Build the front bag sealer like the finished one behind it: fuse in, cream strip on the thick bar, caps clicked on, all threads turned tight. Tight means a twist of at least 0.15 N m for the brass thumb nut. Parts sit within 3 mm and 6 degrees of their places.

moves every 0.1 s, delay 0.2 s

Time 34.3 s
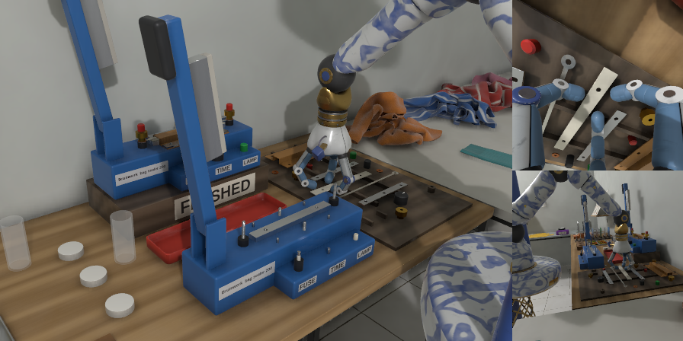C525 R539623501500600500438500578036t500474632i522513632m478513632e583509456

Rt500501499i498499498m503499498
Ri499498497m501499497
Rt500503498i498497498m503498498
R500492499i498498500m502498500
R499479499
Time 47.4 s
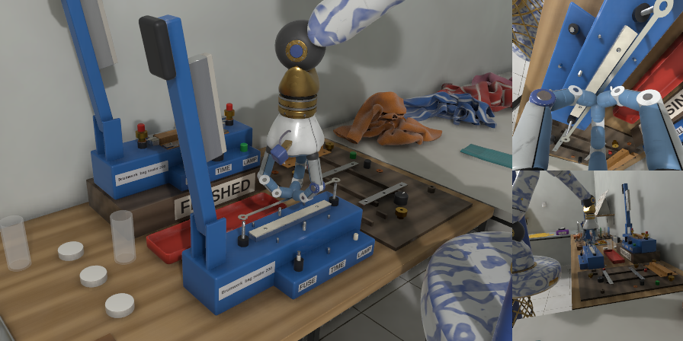C525 R516599444502600501434500575001t500490632i507504632m494504633e580492425

R500505500
R500505500
R500505500
R501506499
R501506500
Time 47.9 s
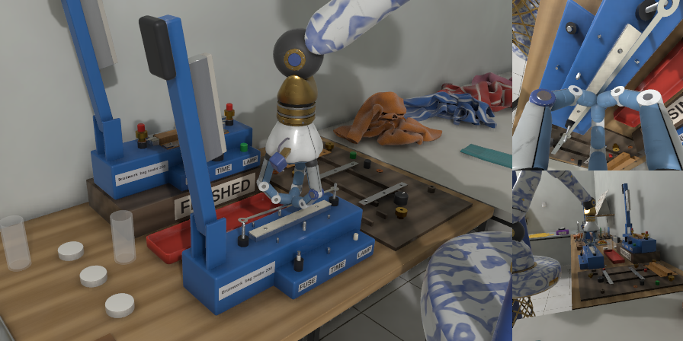C525 R516602444502600501434501575001t500490632i507504632m494504633e579493426

R500506500
R500506500
R500505500
R500505500
R500505500
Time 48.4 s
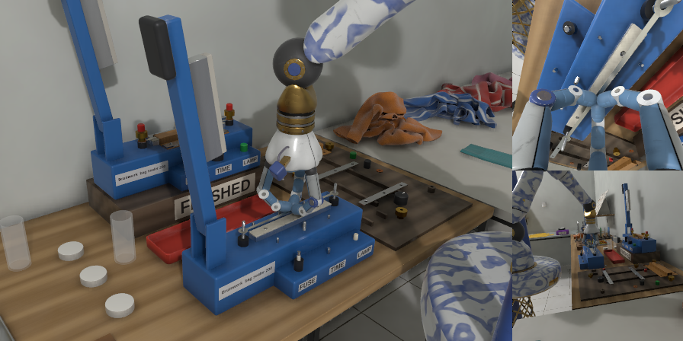C525 R516605444502600501434501575001t500490632i507504632m494504632e577494427

R500505500
R500505500
R501504500
R500500500
hold
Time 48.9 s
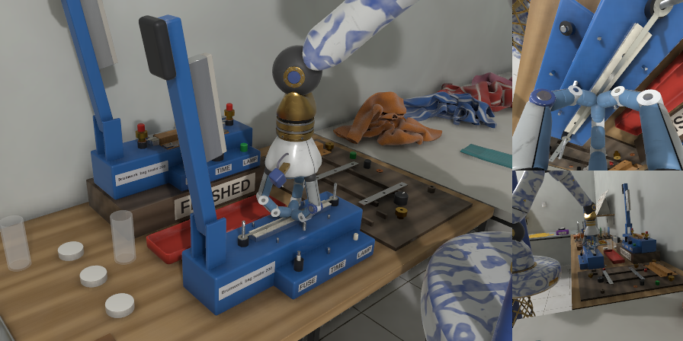C525 R516608444502600501434500575001t500490632i507504632m494504632e576495427

R500500500
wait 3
Rm504497497
Rt500502499i498499498m502498498
Rt500498499i503501499m496501499
Rt500494500i507504500m492504500
Rt500493501i508504501m491504501
hold
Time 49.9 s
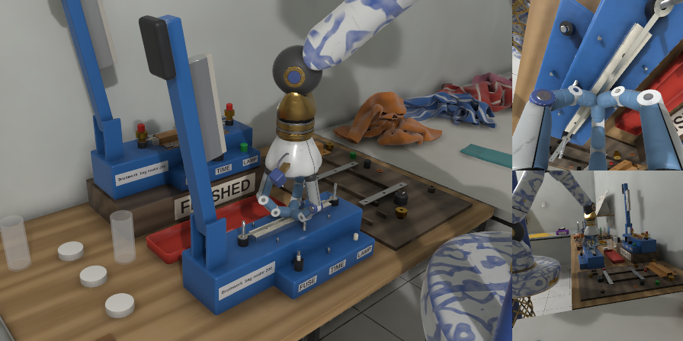C525 R516608444502600501434501575001t500490632i507504632m494504632e576495427

Rm497502501
Rm499501500
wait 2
R500499501
R501492506
R502484513
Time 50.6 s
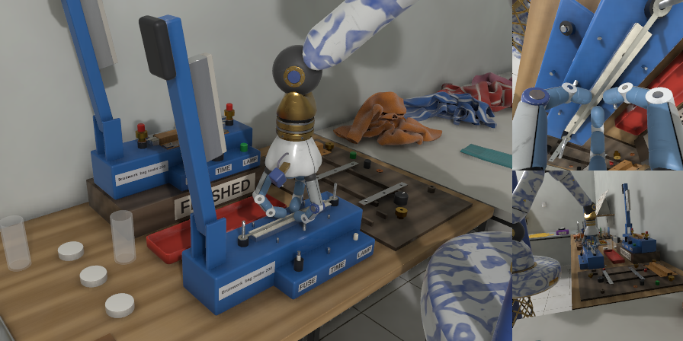C525 R516607444502600501434501575018t500483632i515508632m485508633e576495427

R503489530501500501500
R505499549
R506504559501500501500
R506505561501500502500
R506505560502500502500
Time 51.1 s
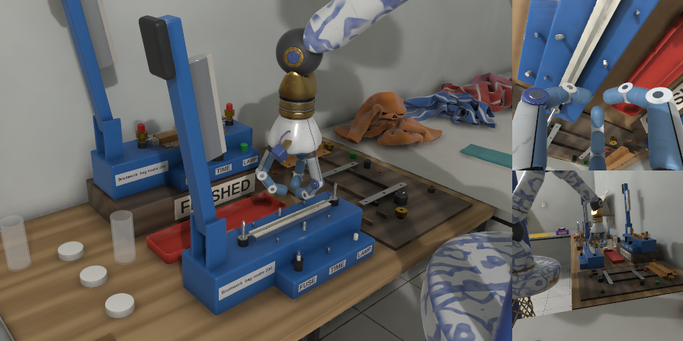C525 R517604461501600502434500575018t500483633i515508632m485508633e578495432

R506506561502500502500
R506506561502500502500
R507505562502500502500
R506505561503500502500
R506505561503500502500
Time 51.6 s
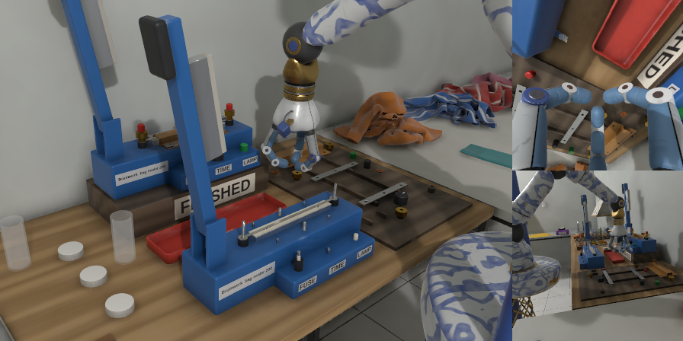C525 R520607495498600503435496575018t500483633i515508632m485508633e577505447

R506505561502500503500
R506506562
R505506559502500502500
R503505554
R503509538502500501500
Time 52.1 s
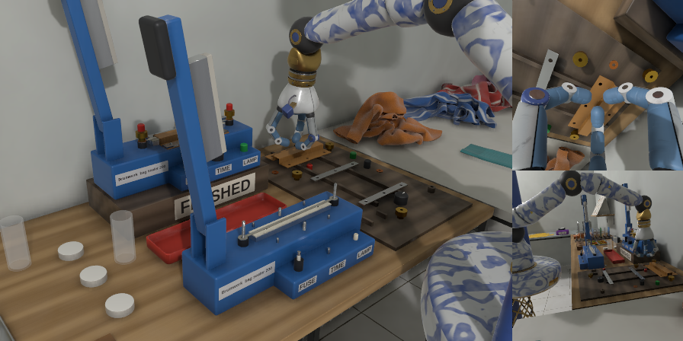C525 R523610529495600505435493575018t500483633i515508632m485508633e576523464

R501515520
R500510508
R499504503
hold
hold
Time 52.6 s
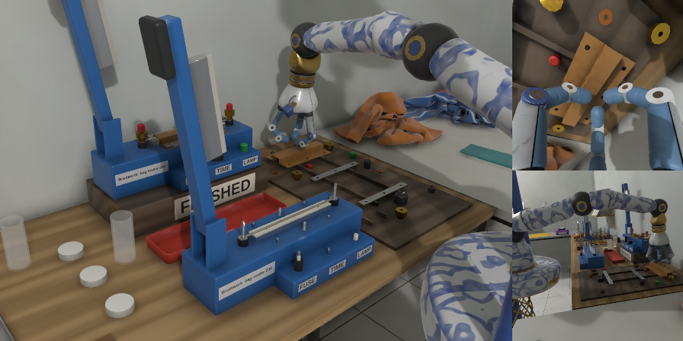C525 R524615544494600507435491575018t500483633i515508632m485508633e573543472

hold
hold
R501504500t500496500i504502500m496502500
R501509500t500490500i509505500m491505500
R501513501t500488501i510506500m489506500
R501513501t500491500i508505500
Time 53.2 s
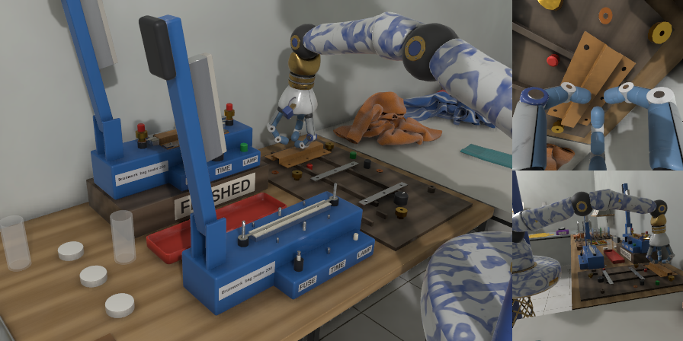C525 R524616544494600507435490575022t500480633i517509632m483509632e573544472

R501511500
R500507500t500499499
R500503500
hold
hold
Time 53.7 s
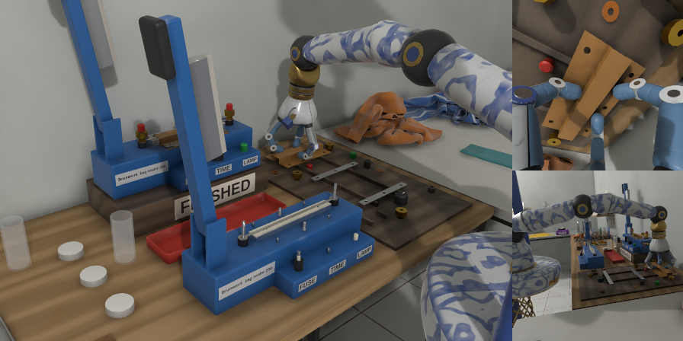C525 R524622544494600507435490575044t500470632i526515632m474515633e573546473

hold
Ri498499500m503499500
Rt500502500i496498500m504498500
Rt500505500m504498500
R500500500t500506500i496498500m504497500
Ri496498500m504497500
Rt500499500i496497500m504497500
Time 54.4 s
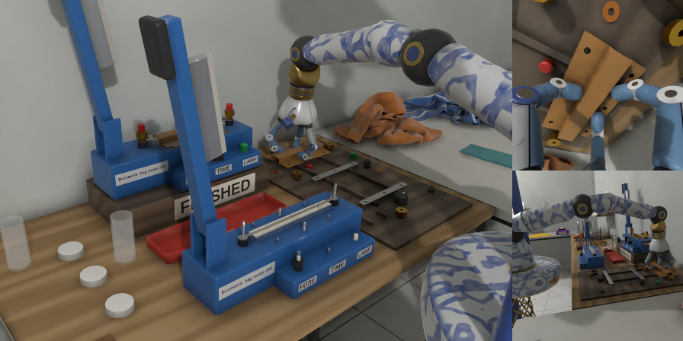C525 R524622544494600507435490575038t500472632i523513632m477513633e573546473

Rt500498500i496497500m499500500
Ri496497500
Ri495497500
Ri495497500
Rt500503499i498499498m503498498
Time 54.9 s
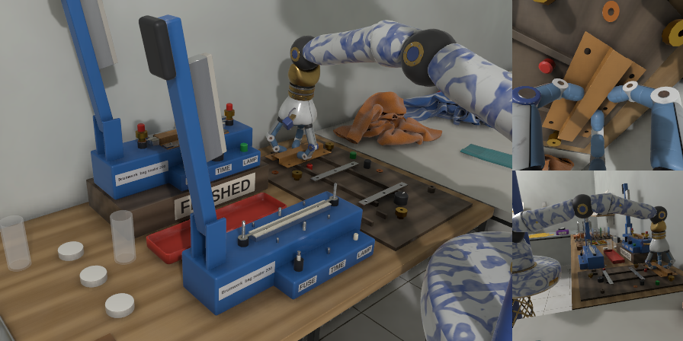C525 R524622544494600507435490575033t500473633i519511633m479512633e573546473

Rt500506498i497497496m506497497
Rt500508497i495496495m509495496
Rm506496497
R500497500i495495497
R500485500i496494497m503496498
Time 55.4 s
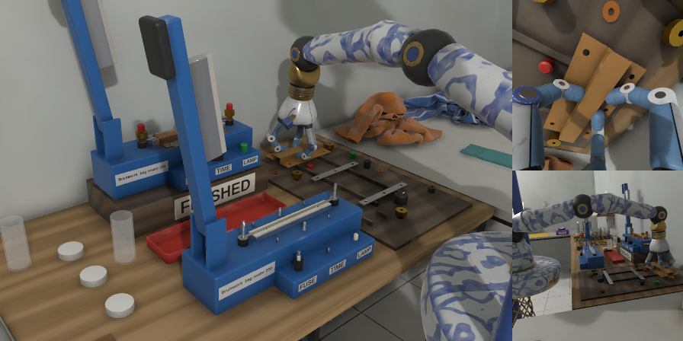C525 R524622544494600507435490575027t500475632i515510632m482511631e573546473

R499470497
R498458486
R496454474499500499500
R495465459
R493479447498501499500i498493497m502496499
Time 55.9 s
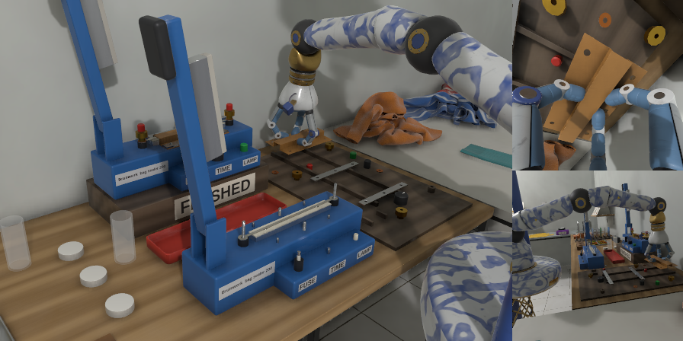C525 R523610541493600507435490575025t500475632i514510631m484511631e574537471

R492488439
R491494437498500498500
R492496438
R491496437497500498500
R491496437
